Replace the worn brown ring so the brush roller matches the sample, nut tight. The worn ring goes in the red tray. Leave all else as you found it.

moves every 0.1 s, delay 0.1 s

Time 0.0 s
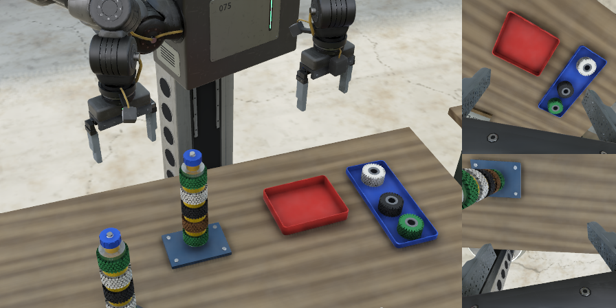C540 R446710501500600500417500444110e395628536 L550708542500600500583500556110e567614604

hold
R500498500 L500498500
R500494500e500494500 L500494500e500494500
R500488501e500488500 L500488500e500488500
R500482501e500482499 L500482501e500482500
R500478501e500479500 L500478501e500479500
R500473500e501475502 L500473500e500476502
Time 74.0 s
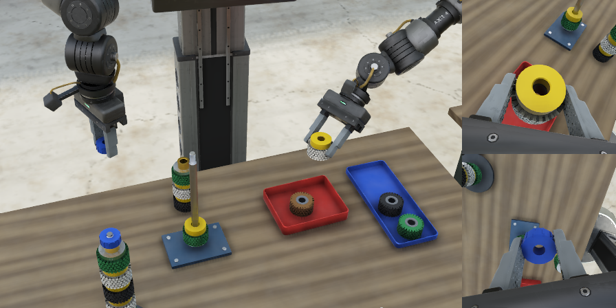C540 R438705496500600500435500576035e392609527 L545736534441563449435500576056e640664590

L461479481500508500500
L460478481500509500500
L461478481500509500500
L461478482500508500500
L461478481500508500500
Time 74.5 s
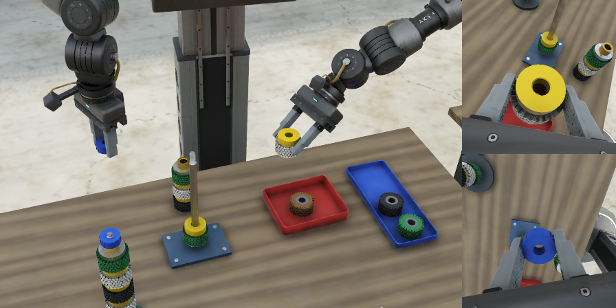C540 R438705496500600500435500576035e392609527 L525725524434563459447500585056e627658570

L460479482500508500500e469481465
L461478482500508500500
L461478482500508500500
L462479482500508500500
L462479481500508500500
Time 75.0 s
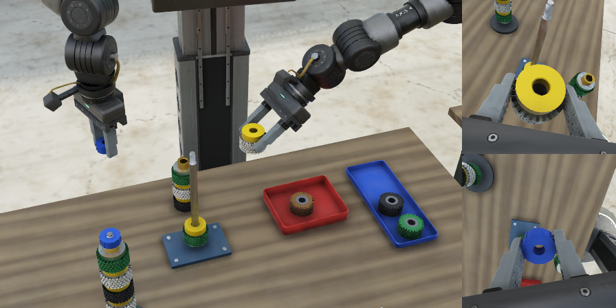C540 R438705496500600500435500576035e392609527 L505714514429563469460500592056e611649554

L461478481500508500500
L462478482500508500500
L463480483500508500500
L466483484499509500500
L470488486499508500500
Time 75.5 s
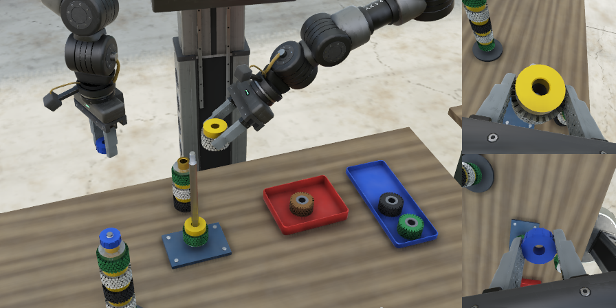C540 R438705496500600500435500576035e392609527 L487705506425563479473500596056e596643545

L476493489500506500500e473493491
L481498491e478497493
L489503494e486501495
L494507497
L499505499
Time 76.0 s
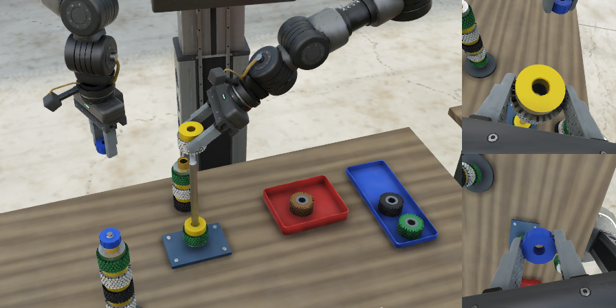C540 R438705496500600500435500576035e392609527 L477703501424563484480500598056e583641541

hold
hold
hold
L500503501
L501508501
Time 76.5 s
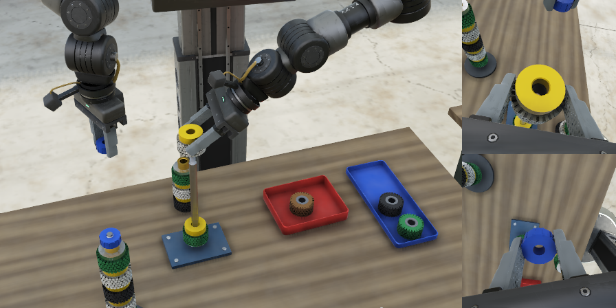C540 R438705496500600500435500576035e392609527 L477704501424563484480500598056e583642541

L501513501500500501500
L501515500
L501516500
L500516501
L500517501
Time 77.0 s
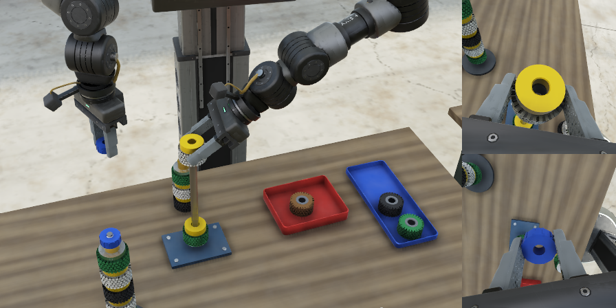C540 R438705496500600500435500576035e392609527 L477711501424563484480500598056e583647541

L500518501
L500520500
L500526500
L501532500
L500536501
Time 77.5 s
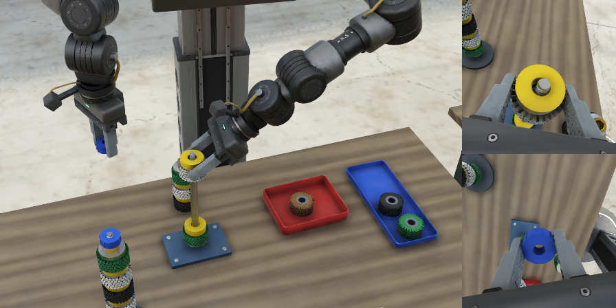C540 R438705496500600500435500576035e392609527 L477723501424563484480500598056e581654541

L500537500
L500538500
L501538500
L500537500
L500536500
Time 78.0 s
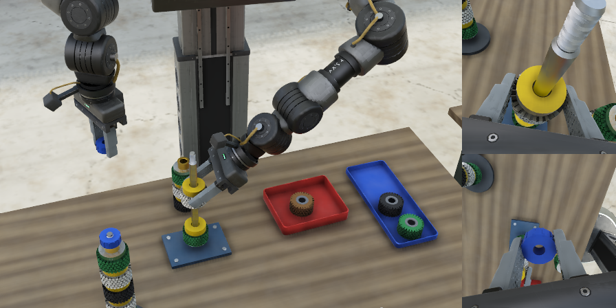C540 R438705496500600500435500576035e392609527 L477744501424563484480500598056e576670544

L500535501
L501528501
L500522501
L500515500
L500511500
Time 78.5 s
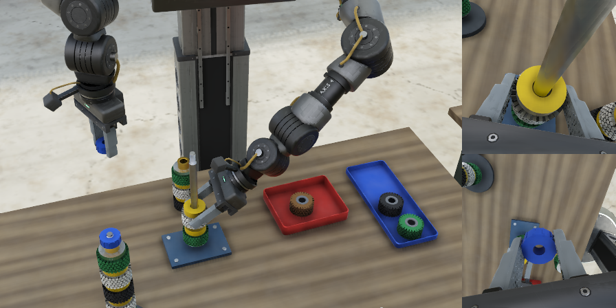C540 R438705496500600500435500576035e392609527 L477758501424563484480500598056e571679547

L500506500
hold
hold
L500500500500500500518
hold
hold
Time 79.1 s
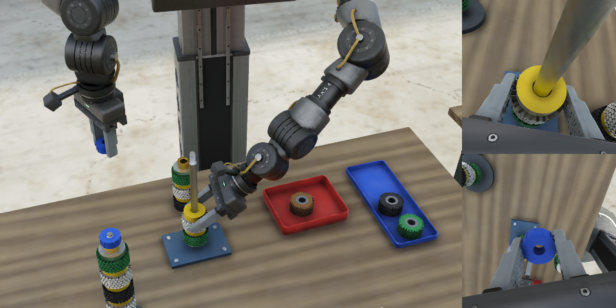C540 R438705496500600500435500576035e392609527 L477760501424563484480500598065e570680547

hold
L501500501
L506499502
L512498503
L522497504
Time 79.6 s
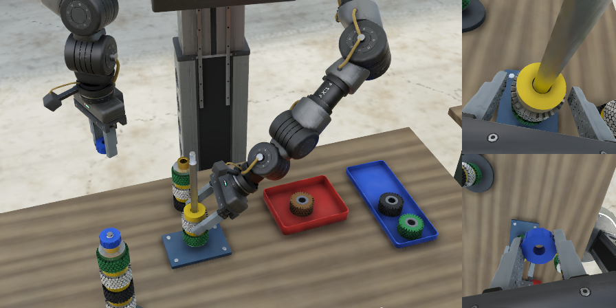C540 R438705496500600500435500576035e392609527 L478759502424563484480500598074e571680547

L531497506
L536497508
L535497511
L527502516500502501500
L515507522500504503500e519502508
